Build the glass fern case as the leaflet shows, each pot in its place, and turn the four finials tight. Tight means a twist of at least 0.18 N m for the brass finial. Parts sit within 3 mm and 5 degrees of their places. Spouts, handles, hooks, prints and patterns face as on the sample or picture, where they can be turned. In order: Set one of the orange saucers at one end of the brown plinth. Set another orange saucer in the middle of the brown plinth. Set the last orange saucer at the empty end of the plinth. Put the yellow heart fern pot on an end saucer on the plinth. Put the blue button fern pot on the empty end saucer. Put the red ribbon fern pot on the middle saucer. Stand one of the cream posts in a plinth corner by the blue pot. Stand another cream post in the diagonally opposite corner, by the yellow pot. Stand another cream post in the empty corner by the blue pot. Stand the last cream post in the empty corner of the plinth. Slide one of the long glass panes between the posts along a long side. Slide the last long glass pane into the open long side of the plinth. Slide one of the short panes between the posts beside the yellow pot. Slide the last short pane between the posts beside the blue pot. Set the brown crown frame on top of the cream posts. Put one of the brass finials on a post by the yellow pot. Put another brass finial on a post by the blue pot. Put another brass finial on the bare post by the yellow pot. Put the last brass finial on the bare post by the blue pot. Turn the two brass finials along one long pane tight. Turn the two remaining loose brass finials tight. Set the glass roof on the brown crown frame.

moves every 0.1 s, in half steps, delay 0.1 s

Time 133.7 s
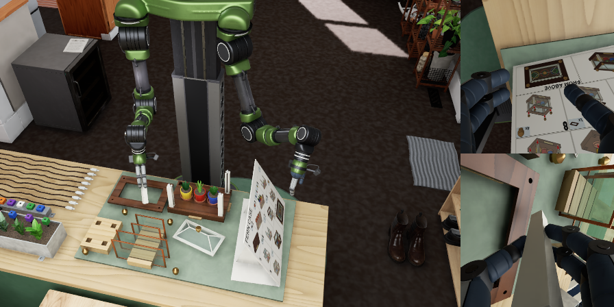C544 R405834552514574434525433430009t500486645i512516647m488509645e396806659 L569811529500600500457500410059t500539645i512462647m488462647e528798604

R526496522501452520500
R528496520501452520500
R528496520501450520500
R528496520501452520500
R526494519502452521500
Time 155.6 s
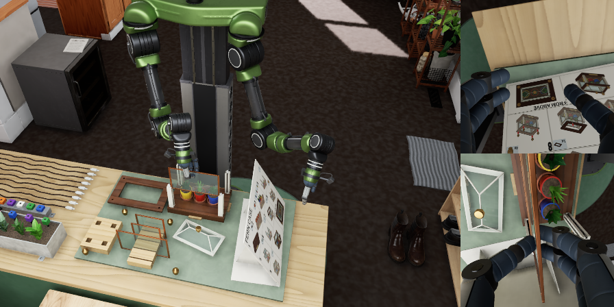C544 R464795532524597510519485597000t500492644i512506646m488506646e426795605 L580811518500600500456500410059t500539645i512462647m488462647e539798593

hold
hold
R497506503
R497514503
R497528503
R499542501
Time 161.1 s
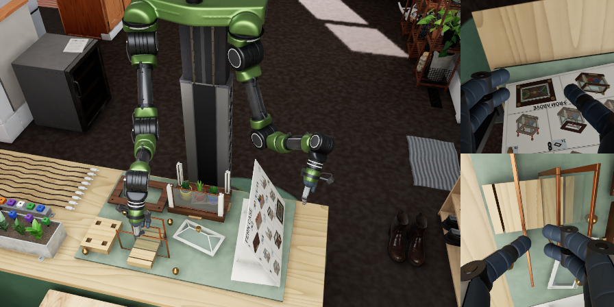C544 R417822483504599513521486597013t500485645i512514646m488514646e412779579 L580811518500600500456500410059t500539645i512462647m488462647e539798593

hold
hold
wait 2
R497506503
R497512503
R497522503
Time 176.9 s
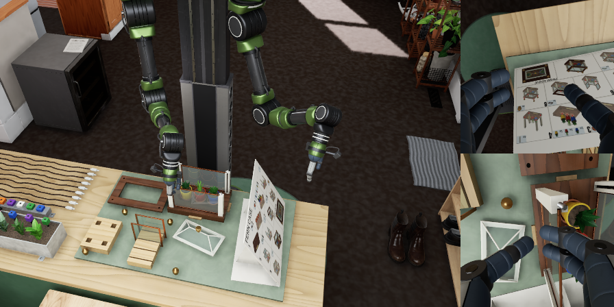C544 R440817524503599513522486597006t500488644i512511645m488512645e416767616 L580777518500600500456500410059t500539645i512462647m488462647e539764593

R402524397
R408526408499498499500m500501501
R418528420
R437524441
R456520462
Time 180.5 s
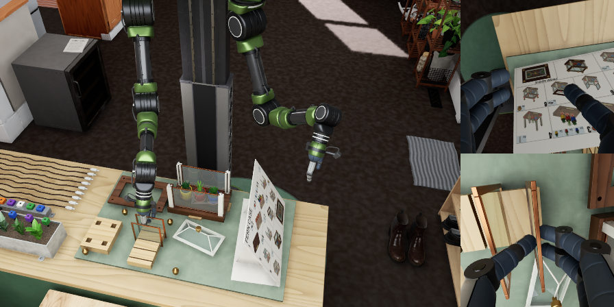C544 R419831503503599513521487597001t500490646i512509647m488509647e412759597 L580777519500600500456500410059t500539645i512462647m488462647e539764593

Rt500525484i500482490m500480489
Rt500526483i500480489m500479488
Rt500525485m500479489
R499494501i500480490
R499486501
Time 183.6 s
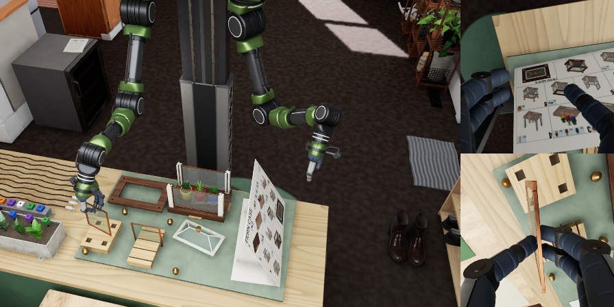C544 R374800490504600500549498587000t500493644i512508646m488508646e396754590 L580777518500600500456500410059t500539645i512462647m488462647e540764593

B500515500
R503498503 B500524500
B500532500
B500539500
B500545500
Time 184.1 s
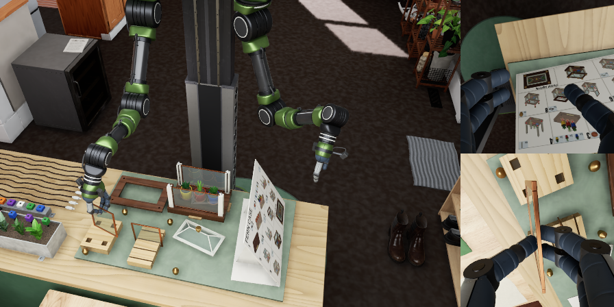C544 R382800488505600500549498587000t500493644i512508646m488508646e406754588 L588776517501600500456500410059t500539645i512462647m488462647e549764591

B501550499
B501554499
Rt500523487m500478488 B500557500
B500559500
B501561499
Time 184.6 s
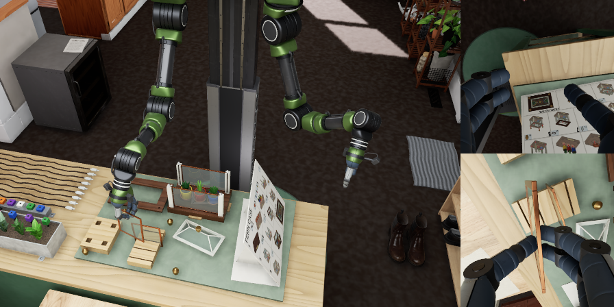C544 R409800482505600500549498587000t500493644i512508646m488508646e432754583 L615777510500600500456500410059t500539645i512462647m488462647e576764585

B501561499
B500560500
B500557500
B500554500
B500549500
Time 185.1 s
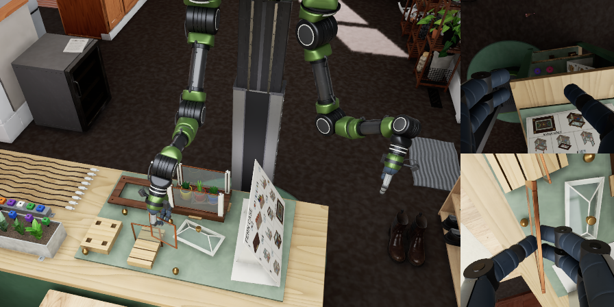C544 R442800475504600500549498587000t500493644i512508646m488508646e464754576 L648777503500600500456500410059t500539645i512462647m488462647e608764578

B500544500
B501538500
B501531500
B500524500
B500516499
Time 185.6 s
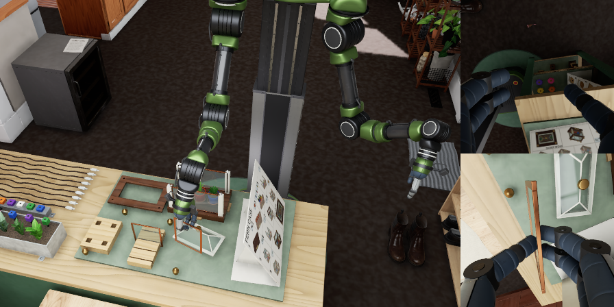C544 R465800470504600500549498587000t500493644i512508646m488508646e489754570 L671777498500600500456500410059t500539645i512462647m488462647e632765573

B500508499
hold
hold
hold
hold
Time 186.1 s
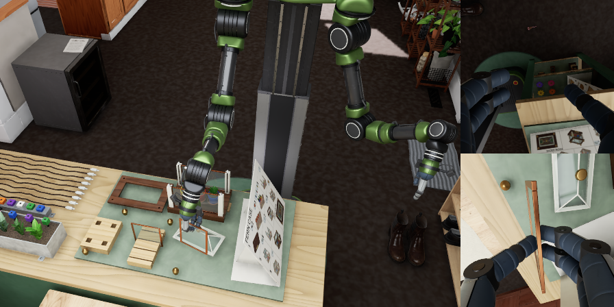C544 R467800470505600500549498587000t500493644i512508646m488508646e490754570 L673777497500600500456500410059t500539645i512462647m488462647e634765572

hold
hold
hold
hold
hold
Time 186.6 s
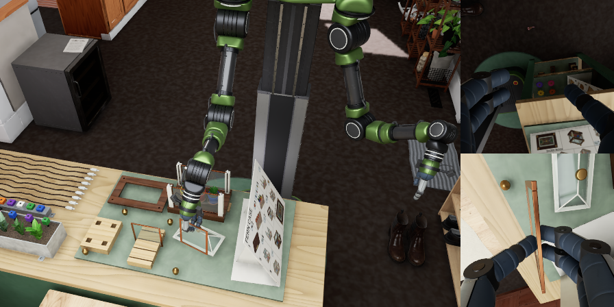C544 R468800470504600500549498587000t500493644i512508646m488508646e491754570 L674777497500600500456500410059t500539645i512462647m488462647e634764572

R496498513500504500500
R498494526501510499500
R493488548501518499500
R485482571500528497500
R472476594501538496500
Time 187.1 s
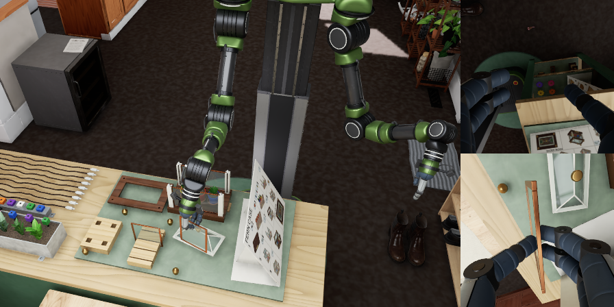C544 R467799474505600500554497584000t500493644i512508646m488508646e491757575 L674777497500600500456500410059t500539645i512462647m488462647e634764572

R462472613501544496500
R457470622504548496500
R454470625504550496500
R454470625506550497500
R456470623506550497500
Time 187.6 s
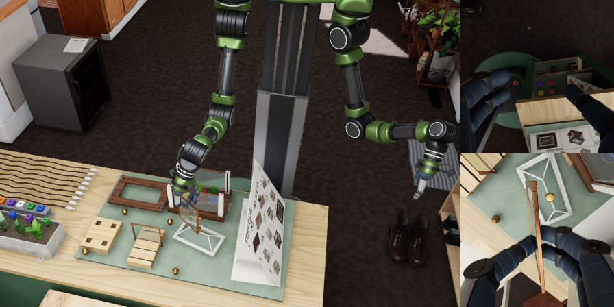C544 R460793496508600499577495563000t500493644i512508646m488508646e491765589 L674777497500600500456500410059t500539645i512462647m488462647e634764572

R457472622507550496500
R457476622507550496500
R459480623507550496500
R461486623507550496500
R463492621505550494500
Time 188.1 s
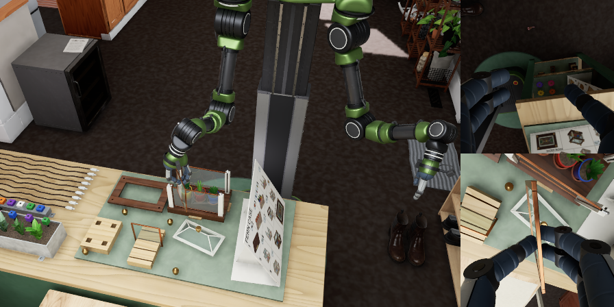C544 R452788518510599499593491536000t500493644i512508646m488508646e491768599 L674777497500600500456500410059t500539645i512462647m488462647e634764572

R463496621505550494500
R463498619506550497500
R461500614506550497500t500522488i500479489
R462500602506546497500
R466502586504540498500
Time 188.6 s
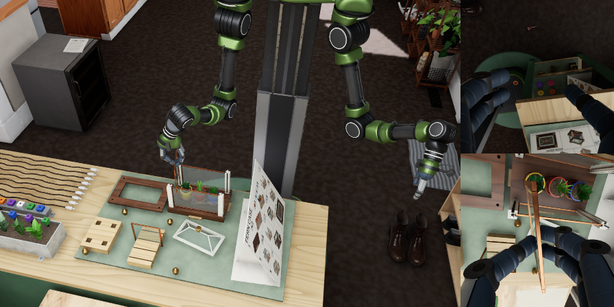C544 R445787542513599498599487501000t500493644i512508646m488508646e493771610 L674777497500600500456500410059t500539645i512462647m488462647e634764572

R471502563503530500500
R477502542503522500500
hold
R492500512
hold
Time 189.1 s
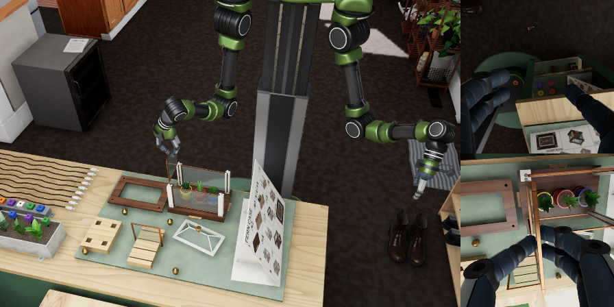C544 R439787554513599497597486480000t500493645i512508646m488507646e494772614 L674777497500600500456500410059t500539645i512462647m488462647e634764572

hold
hold
R501502501
R503504503
R506506503
R506506503
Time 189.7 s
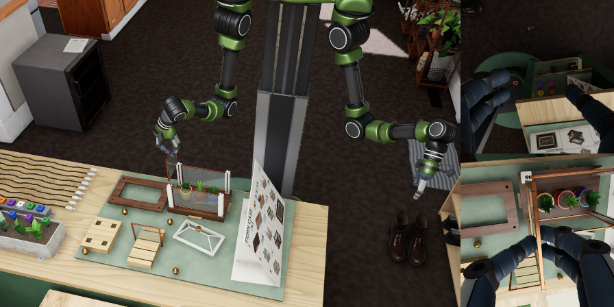C544 R439787555513599497597487480000t500493645i512508646m488507646e494772614 L674777497500600500456500410059t500539645i512462647m488462647e634764572

R503506503
R503508503
R500510503
R500514503
R500516503
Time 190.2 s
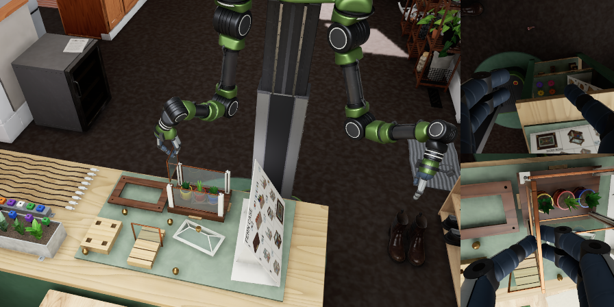C544 R440788555513599497597487480000t500493645i512508646m488507646e494772615 L674777497500600500456500410059t500539645i512462647m488462647e634764572

R500518503
R500514503
R499510501
hold
hold
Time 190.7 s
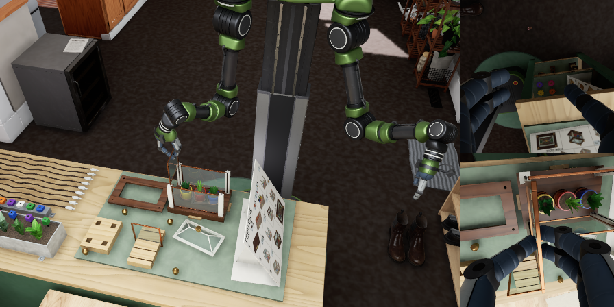C544 R440791555513599498597486480000t500493645i512508646m488507646e495772616 L674777497500600500456500410059t500539645i512462647m488462647e634764572

hold
R500502503497500500500
R500504503
R499506504
R497506503
R497506503
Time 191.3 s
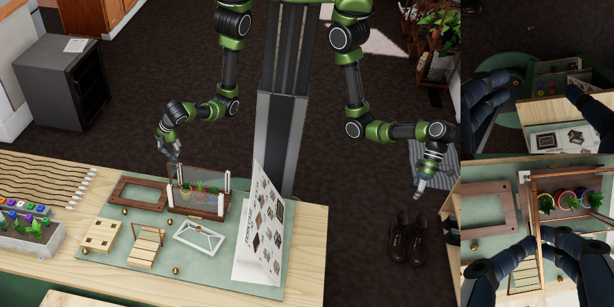C544 R440792555513599496597486480000t500493645i512508646m488507646e496772617 L674777497500600500456500410059t500539645i512462647m488462647e634764572

R499508501
R499510501
R500514503
R500514503
R500512503
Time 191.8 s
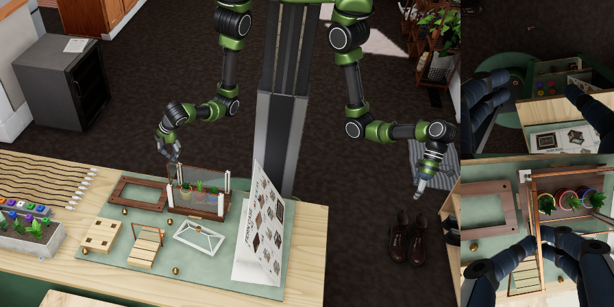C544 R440793555513599496597486480000t500493645i512508646m488507646e496772617 L674777497500600500456500410059t500539645i512462647m488462647e634764572

hold
Ri500479488m500477487
hold
hold
R500508503
R500516503
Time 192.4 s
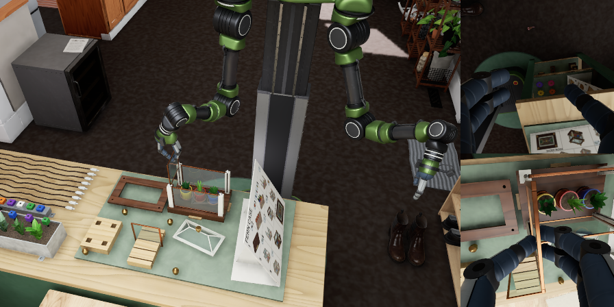C544 R440795555513599496597486480000t500493645i512508645m488507646e496772617 L674777497500600500456500410059t500539645i512462647m488462647e634764572

R500530503
R499542501
R499556501
R499566501
R500572503
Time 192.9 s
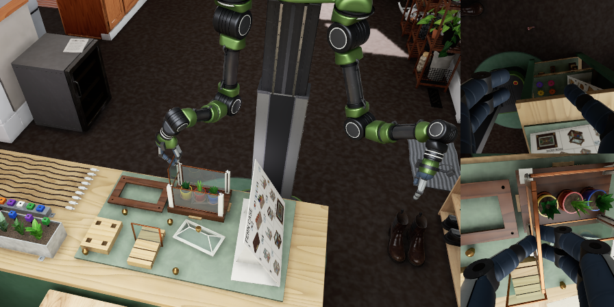C544 R440802554513599497597486480000t500493645i512508645m488507646e497772619 L674777497500600500456500410059t500539645i512462647m488462647e634764572

R500574503
R500574503
R500572503
R500566503
R500560503
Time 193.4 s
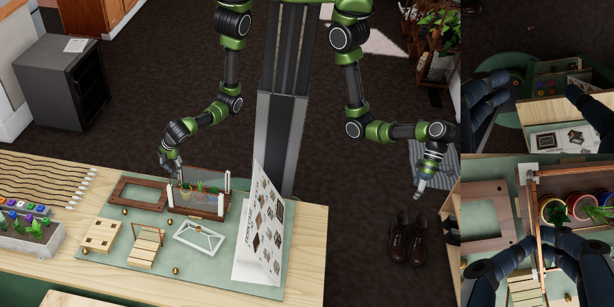C544 R440816554513599497597486480000t500493645i512508645m488507646e499773622 L674777497500600500456500410059t500539645i512462647m488462647e634764572

R499548501
R499538501
R499526501
R500518503
hold
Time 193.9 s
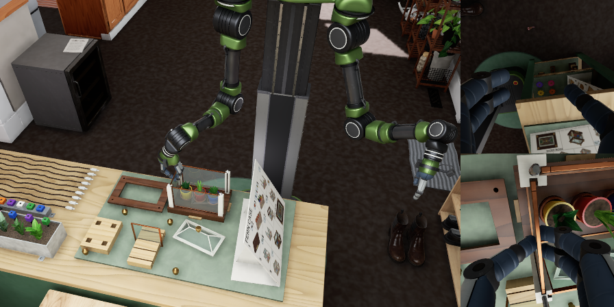C544 R440825554513599496597486480000t500493645i512508645m488507646e500773623 L674777497500600500456500410059t500539645i512462647m488462647e634764572

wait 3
Rt500511495i500489495m500488495
Rt500500501i500499500m500499500
Rt500499500i500501500m500501500
Rt500498500i500503500m500503500
Rt500497499i500503499m500503499
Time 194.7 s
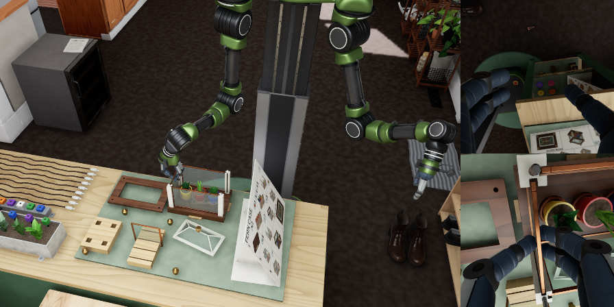C544 R440825554513599496597486480001t500491645i512509646m488509647e500773623 L674777497500600500456500410059t500539645i512462647m488462647e634764572

Rt500497500i500503500m500503500
Rt500497500
Rt500497500m500503500
R497498503t500490500i500508501m500509500
R499490501t500490500i500510501m500510500
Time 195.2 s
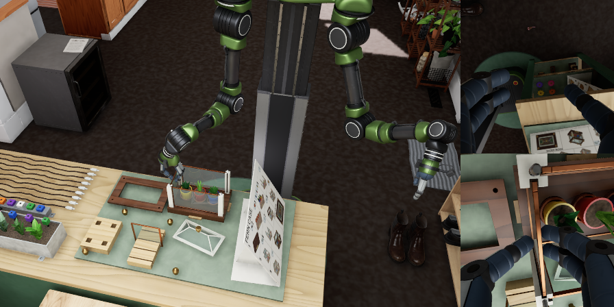C544 R440825554513599496597486480008t500487645i512512646m488512646e500773623 L674777497500600500456500410059t500539645i512462647m488462647e634764572

R499476501
R499460501
R499450501500502500500
R500444500497506500500
R501452499496510499500t500504500i500495500m500496500
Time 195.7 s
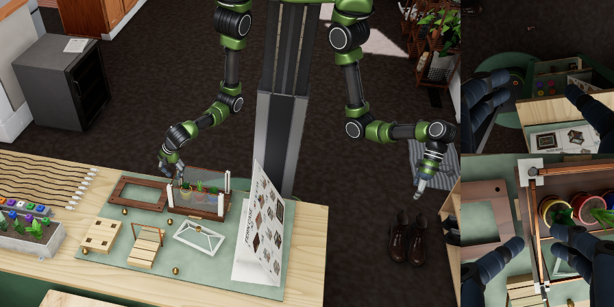C544 R440820554513599496597486480028t500477645i512522647m488522646e500773623 L674777497500600500456500410059t500539645i512462647m488462647e634764572

R501466496494516497500
R501480493491522497500i500495500m500496500
R501490490487530496500t500504500i500495500m500496500
R502496489484536496500i500497500m500496500
R504500487483542495500t500505498i500495498m500496499
